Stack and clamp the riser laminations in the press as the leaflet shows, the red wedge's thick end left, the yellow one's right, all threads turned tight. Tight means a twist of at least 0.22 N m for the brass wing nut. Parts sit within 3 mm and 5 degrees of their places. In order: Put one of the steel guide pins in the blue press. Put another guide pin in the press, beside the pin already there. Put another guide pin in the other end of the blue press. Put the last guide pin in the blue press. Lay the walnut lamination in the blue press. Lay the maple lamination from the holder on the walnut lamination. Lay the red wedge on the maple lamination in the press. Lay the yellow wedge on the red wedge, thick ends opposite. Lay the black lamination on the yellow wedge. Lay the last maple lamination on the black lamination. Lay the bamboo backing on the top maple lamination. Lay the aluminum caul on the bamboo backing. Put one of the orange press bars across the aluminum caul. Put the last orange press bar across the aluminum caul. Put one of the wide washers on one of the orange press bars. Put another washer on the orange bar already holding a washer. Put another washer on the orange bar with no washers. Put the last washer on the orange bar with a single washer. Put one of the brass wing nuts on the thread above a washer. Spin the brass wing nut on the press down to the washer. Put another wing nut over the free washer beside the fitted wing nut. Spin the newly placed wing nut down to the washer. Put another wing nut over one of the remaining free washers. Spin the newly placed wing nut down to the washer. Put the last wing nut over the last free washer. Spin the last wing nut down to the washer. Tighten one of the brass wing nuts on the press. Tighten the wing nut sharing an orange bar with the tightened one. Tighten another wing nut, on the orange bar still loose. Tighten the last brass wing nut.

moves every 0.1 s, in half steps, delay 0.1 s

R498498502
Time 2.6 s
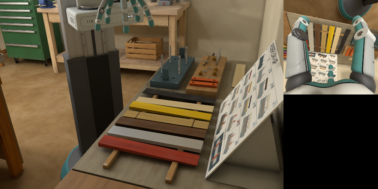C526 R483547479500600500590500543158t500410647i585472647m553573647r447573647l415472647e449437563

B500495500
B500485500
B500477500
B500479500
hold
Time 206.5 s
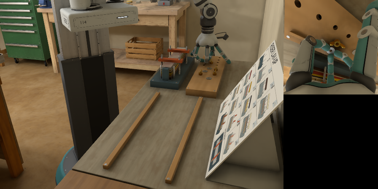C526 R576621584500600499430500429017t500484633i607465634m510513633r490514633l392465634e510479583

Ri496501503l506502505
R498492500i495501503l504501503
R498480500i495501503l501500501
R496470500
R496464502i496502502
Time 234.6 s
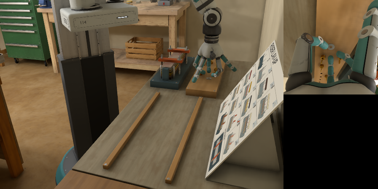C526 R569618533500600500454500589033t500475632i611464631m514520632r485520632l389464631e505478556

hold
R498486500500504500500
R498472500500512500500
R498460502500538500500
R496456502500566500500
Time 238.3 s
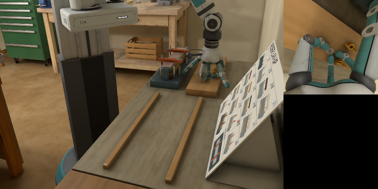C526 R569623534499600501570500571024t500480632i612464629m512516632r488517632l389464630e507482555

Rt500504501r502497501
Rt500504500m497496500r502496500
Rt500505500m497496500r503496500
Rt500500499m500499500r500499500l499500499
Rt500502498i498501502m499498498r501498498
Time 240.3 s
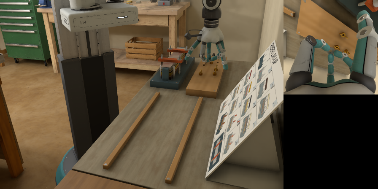C526 R566598535501600500570499571017t500484632i595469642m510513633r490514632l404469642e496464560

R413460541500496500500
R396480549500496502500
R392494551500496502500
R392502551500496500500
R394504549500496500500
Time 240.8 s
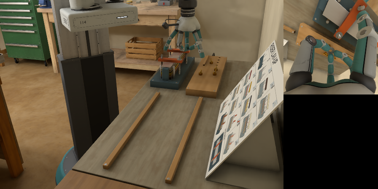C526 R543593546501600500567500574017t500484632i594469642m510513633r490514632l404469642e483451565

R401506545502496502500
R413510541502496502500
R433512532
R453514521500498500500
R476516511
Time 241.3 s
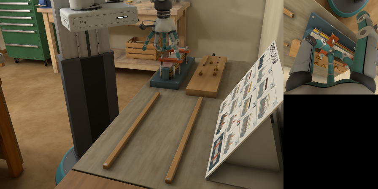C526 R519596557501600500565499576017t500484632i594469642m510513633r490514632l404469642e472444571

R490518504
R496512500500500502500
hold
hold
hold
hold
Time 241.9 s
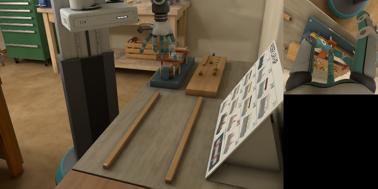C526 R518599557500600500565500576017t500484632i594469642m510513633r490514632l404469642e474445570

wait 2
R498506502
R498512504
R500512502
R500510500
hold
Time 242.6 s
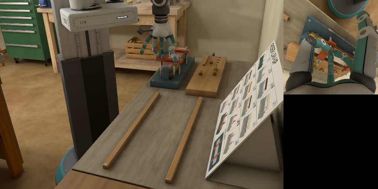C526 R518601558500600500565500576017t500484632i594469642m510513633r490514632l404469642e476446570

hold
hold
R496506500
R496512500
R498514500
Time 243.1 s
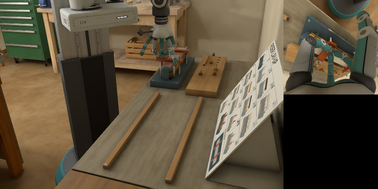C526 R518603558500600500565500576017t500484632i594469642m510513633r490514632l404469642e478447569

R498512502
R498508502
hold
hold
Rt500503498m498498499r501498499
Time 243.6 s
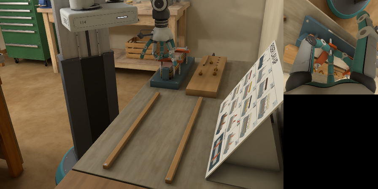C526 R518605558500600500565500576017t500484632i594469642m510513633r490514632l404469642e480449569

Rt500501500m499499500r500499500
Rt500499500m500501500r500501500
Rm501501500
Rt500498500r499501500
Rt500498500m501502500r499502500
Rt500496500m502503500r497503500
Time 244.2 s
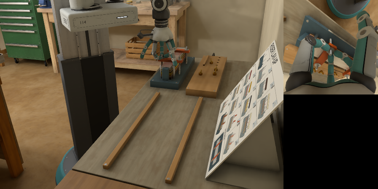C526 R518605558500600500565500576019t500482633i594469642m510514633r490515632l404469642e480449569

Rt500493500i506498496m504506500r496506500l494498496
Ri511496493m504505500l489496492
Ri514495490r498503500l489496492
Ri512496491l489496491
Ri508498493l492497493
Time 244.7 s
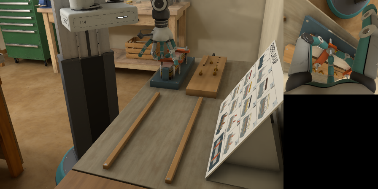C526 R518605558500600500565500576033t500475633i607465634m514520633r486520632l393465635e480449569

R498496500i505499496
R498484500l497499497
R496468500i502499499
R496452500l499500499
R498442500
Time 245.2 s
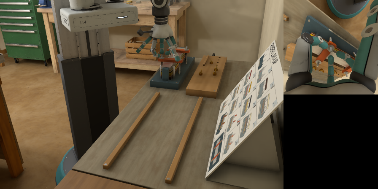C526 R518601558500600500565500576033t500475633i613463629m515520633r486520632l388463630e477447569

R498452500
R498470500i501500499
R498486500
hold
hold
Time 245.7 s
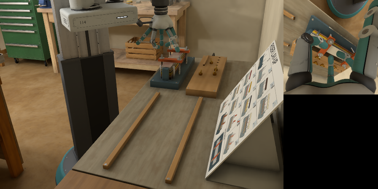C526 R518592558500600500565500576033t500475633i611464631m515520633r486520632l388463629e468442572

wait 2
Rt500498502i501500499m502502502r498502502l501500501
Rt500484511i495502504m510513511r490513511l507502506
Rt500464516i485505511m524533517r476532517l517505512
Rt500447512i478507513m533546512r467546512l523508515
Rt500454504i481506509m529541503r470541503l521507512
Rt500468498i489503504
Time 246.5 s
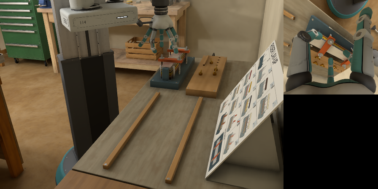C526 R518592558500600500565500576120t500432649i593470644m541555650r460555650l405469642e468442572

Ri496501501m508511497r492511497
hold
hold
R502498500500504500500t500508500i496501500m498497500r503496500l504502501
R508498498500508500500t500512500i493502500m495494500r505493500l508503500
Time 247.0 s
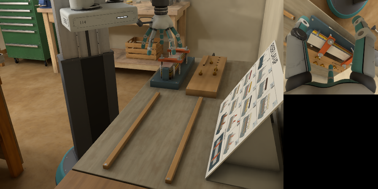C526 R518592558500600500565500576158t500410647i586472646m553573647r447573646l414472646e468442572

R512498496500510498500t500512500i490503500m494491500r506491500l510503500
R514498494500514498500t500508500i490504500m494491500r506492500l511503500
R516500494500516500500t500506500i490504500m494491500r506492500l510503500
R516500494500514500500t500505500i490504500m494491500r507491500l510503500
R518500495500514500500t500504500i489503500m493491500r507491500l511504500
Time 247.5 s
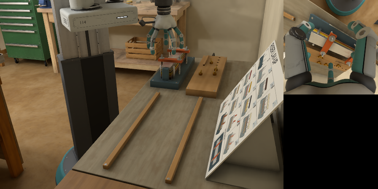C526 R522592557500600500573500568135t500425647i573477647m545561647r455561647l428476647e470443572

R516498494500516500500t500505500i489503500m493491500r507491500l511504500
R516498496500516500500t500506500i489503500m493491500r507491500l511504500
R516498496500514500500t500507500i489504500m493491500r507490500l511504500
R516500494500514500500t500508500i489504500m493491500r507490500l511504500
R516500494500516498500t500508500i489504500m493491500r507490500l511504500
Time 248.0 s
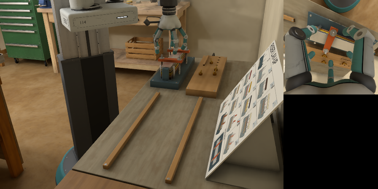C526 R528592555500600500583500556104t500435647i555482647m534547647r466546647l445482647e474445571

R516500494500516498500t500509500i489504500m493490500r507490500l511503500
R516498494500514500500t500509500i488504500m493490500r507490500l512503500
R516498494500514500500t500509500i488504500m493490500r507490500l512503500
R516498496500516500500t500510500i488503500m493490500r507490500l512504500
R516498496500516500500t500511500i495501500m497495500r503496500l505502500
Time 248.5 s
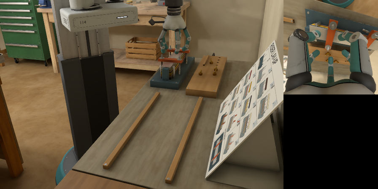C526 R533592554500600500589500545076t500447647i541487647m525535647r475534647l460487647e476446570

R516500494500514500500t500511500i495501500m496495500r503496500l505502500
R516498494500514500500t500511500i496501500l503501500
R516498494500516500500t500505500i499501500m499499500r501499500l501500500
R516498494500516498500t500504499i493502498m496494498r504494498l507502498
R516500496500514498500t500502500i499501500m500499500r501499500l501500500
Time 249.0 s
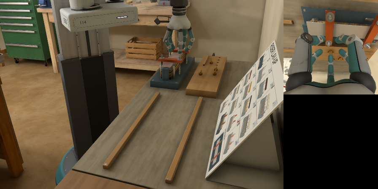C526 R538592552500600500595500530054t500462647i532489647m520527647r480527647l468489647e479448569

R516498496500514500500t500502500i499500500m499499500
R516498494500516500500t500505499i496501499m498497499r502497499l503501499
R516500494500516500500t500502500i501500500m501501500r499501500l499500500
R516500494500514500500t500503500m501501500
R516498496500514500500
